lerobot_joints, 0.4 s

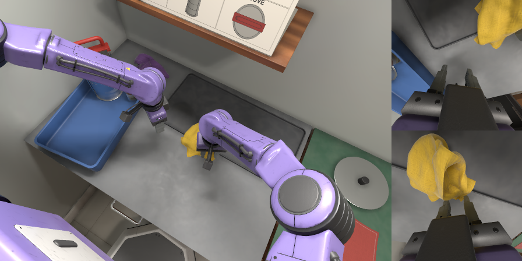R joints 93 -4 44 68 -50 -58 46, 507 15 43, 0 0 -100, 52 -85 0, 34. L joints 97 45 55 103 -72 -71 46, 477 214 102, 0 0 -100, -49 -87 0, 45. Torso joints 832. Base. Camera 219 -79 798, 40 22 -89, 55 -84 4
{"right_j1.pos": 92.5, "right_j2.pos": -4.5, "right_j3.pos": 44.0, "right_j4.pos": 67.5, "right_j5.pos": -50.4, "right_j6.pos": -57.7, "right_j7.pos": 45.8, "right_grip.pos": 36, "left_j1.pos": 97.5, "left_j2.pos": 45.5, "left_j3.pos": 54.9, "left_j4.pos": 102.5, "left_j5.pos": -71.7, "left_j6.pos": -70.7, "left_j7.pos": 45.7, "left_grip.pos": 48, "t1.pos": 832.1, "forward.pos": 0.0, "left.pos": 0.0, "turn_left.pos": 0.0}

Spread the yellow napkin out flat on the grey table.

{"right_j1.pos": 92.3, "right_j2.pos": -2.4, "right_j3.pos": 45.6, "right_j4.pos": 69.1, "right_j5.pos": -52.6, "right_j6.pos": -58.5, "right_j7.pos": 35.4, "right_grip.pos": 32, "left_j1.pos": 97.6, "left_j2.pos": 45.5, "left_j3.pos": 54.9, "left_j4.pos": 102.6, "left_j5.pos": -71.6, "left_j6.pos": -70.8, "left_j7.pos": 45.7, "left_grip.pos": 48, "t1.pos": 831.0, "forward.pos": 0.0, "left.pos": 0.0, "turn_left.pos": 0.0}
